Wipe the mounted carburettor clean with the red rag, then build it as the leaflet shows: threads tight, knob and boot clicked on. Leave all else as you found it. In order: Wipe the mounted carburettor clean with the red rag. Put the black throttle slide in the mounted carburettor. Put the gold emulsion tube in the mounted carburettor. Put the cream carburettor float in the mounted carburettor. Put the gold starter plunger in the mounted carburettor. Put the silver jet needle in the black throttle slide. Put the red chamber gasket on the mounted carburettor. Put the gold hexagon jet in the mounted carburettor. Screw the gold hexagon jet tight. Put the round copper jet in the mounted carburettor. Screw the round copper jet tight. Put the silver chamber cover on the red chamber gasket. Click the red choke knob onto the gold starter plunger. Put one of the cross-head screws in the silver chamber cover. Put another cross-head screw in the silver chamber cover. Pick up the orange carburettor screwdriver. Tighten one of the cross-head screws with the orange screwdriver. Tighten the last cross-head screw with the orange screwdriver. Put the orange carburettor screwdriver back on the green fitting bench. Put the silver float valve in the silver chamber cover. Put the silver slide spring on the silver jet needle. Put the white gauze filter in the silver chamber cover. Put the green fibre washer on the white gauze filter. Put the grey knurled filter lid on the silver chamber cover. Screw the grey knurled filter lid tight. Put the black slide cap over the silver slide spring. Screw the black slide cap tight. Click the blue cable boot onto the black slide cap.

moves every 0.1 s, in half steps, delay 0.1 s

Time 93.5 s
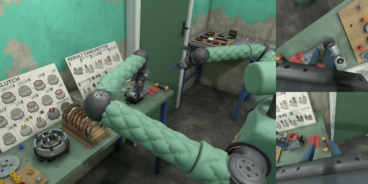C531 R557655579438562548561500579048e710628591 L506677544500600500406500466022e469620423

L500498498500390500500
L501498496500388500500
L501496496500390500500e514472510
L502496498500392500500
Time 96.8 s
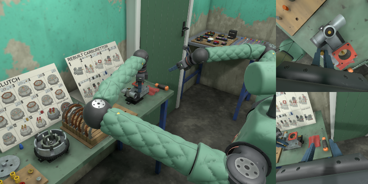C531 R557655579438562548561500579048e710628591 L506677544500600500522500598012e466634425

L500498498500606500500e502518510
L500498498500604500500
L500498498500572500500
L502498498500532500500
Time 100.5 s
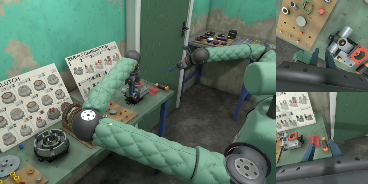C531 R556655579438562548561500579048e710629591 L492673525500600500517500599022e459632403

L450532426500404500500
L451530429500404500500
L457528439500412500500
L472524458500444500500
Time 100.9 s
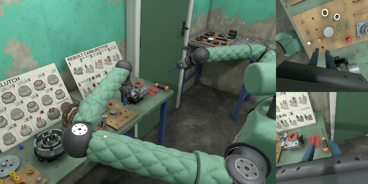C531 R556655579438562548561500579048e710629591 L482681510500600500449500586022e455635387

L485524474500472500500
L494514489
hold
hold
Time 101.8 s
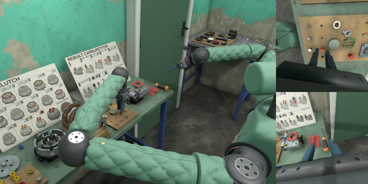C531 R556655579438562548561500579048e710629591 L480689507500600500439500579022e454638383

L502516498
hold
hold
L502496498500500500478
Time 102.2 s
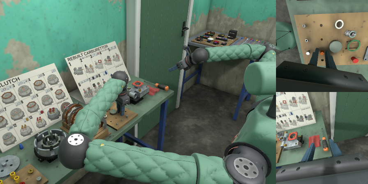C531 R557655579438562548561500579048e710629591 L480692507500600500439500579022e454639383

hold
L500498498
hold
hold
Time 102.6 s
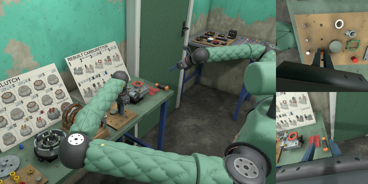C531 R557655579438562548561500579048e710629591 L480692507500600500439500579011e454639383

hold
L499484496
L502470498
L507448507
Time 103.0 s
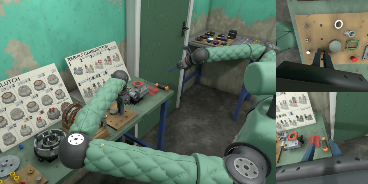C531 R556655579438562548561500579048e710629591 L480689507500600500439500579011e454638383

L515438516500494500500
L521446525500466500500e511468539
L528466534500436500500
L539470550500412500500
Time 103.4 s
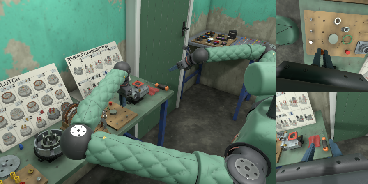C531 R557655579438562548561500579048e711629591 L484679513500600500422500562011e456631390

L550466564502402500500
L555466569502398500500
L557464569500396500500e531458586
L555464569500394500500
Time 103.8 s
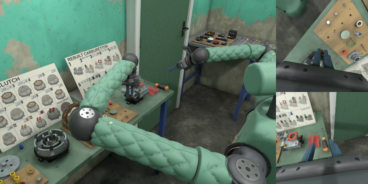C531 R556655579438562548561500579048e710629591 L495672528500600499400500491011e462623406

L553466568502398502500
L555468569502398502500
L555466568500398500500
L544480555500412500500e543470570
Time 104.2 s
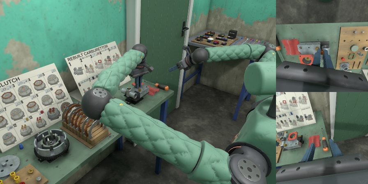C531 R556655579438562548561500579048e710628591 L507666543500600500434500425011e470613422

L534496541502430500500e532484553
L520520523502460500500e516504536
L510536508e505520528
L502526502
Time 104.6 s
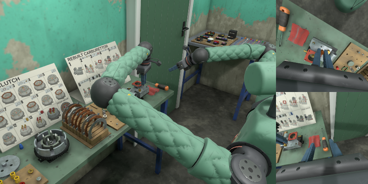C531 R557655579438562548561500579048e710628591 L512669550500600500462500407011e474611429

L500508498500500500500
L502498498
hold
hold
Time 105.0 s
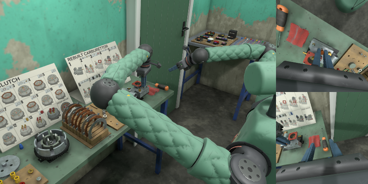C531 R557655579438562548561500579048e710628591 L512671550500600500462500407011e474612429

hold
L499500496
L499504496
L500508498
L500508498
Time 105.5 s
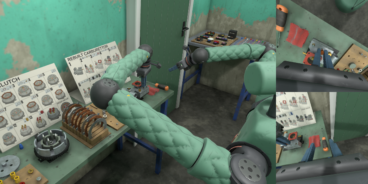C531 R557655579438562548561500579048e710628591 L512672550500600500462500407011e474613429

L500508498
L501508496
L501508496
L499508496
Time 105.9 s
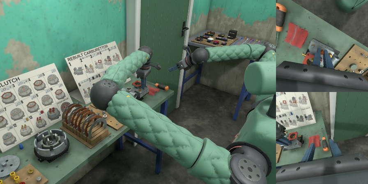C531 R557655579438562548561500579048e710628591 L512674550500600500462500407011e473614429

L500506498
hold
L499500496
hold
hold
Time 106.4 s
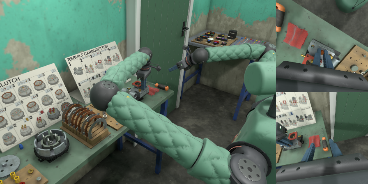C531 R557655579438562548561500579048e710628591 L512676550500600500462500407011e473614429

L499500496500522500500
L499500496500550500500
L499500496500580500500
L499500496500602500500
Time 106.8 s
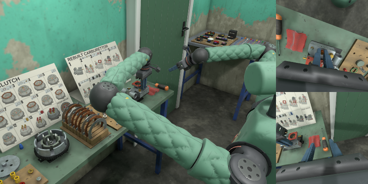C531 R557655579438562548561500579048e710628591 L512676550500600500433500426011e472617430

L499500496500610500500
L499500496500614500500
L499500496500612500500e498530513
L499500496500612500500
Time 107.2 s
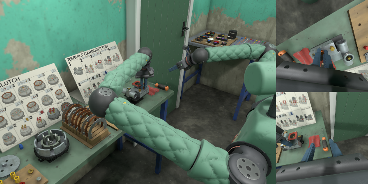C531 R557655579438562548561500579048e710628591 L512676550500600500400500499011e471623430

L499500496500614500500
L499500496500616500500
L499500496500616500500
L499500496500612500500e500526510
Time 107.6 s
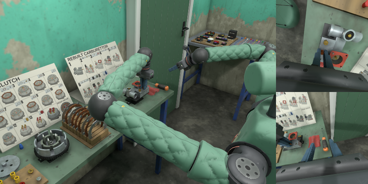C531 R557655579438562548561500579048e710628591 L512676550500600500434500575011e470629431

L499500496500610500500
L499500496500610500500
L499500496500608500500
L499500496500606500500
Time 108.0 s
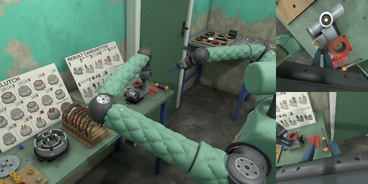C531 R557655579438562548561500579048e710628591 L512676550500600500508500600011e469632431

L499500496500610500500e502520512
L499500496500608500500
L499500496500610500500
L499500496500608500500
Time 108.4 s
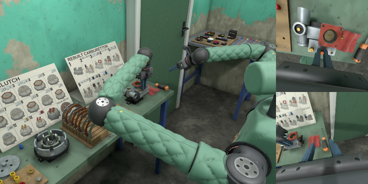C531 R557655579438562548561500579048e710628591 L512676550500600500578500563011e469635432

L499500496500610500500
L499500496500608500500
L499500496500584500500
L499500496500540500500
